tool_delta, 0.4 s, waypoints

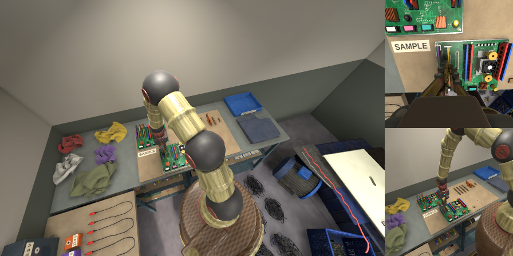R -204 939 492, 0 100 0, 95 0 31, 2. Base. Camera 1044, 0 81 59, 100 0 0

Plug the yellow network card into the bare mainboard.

R501501502500500500498 B500500500
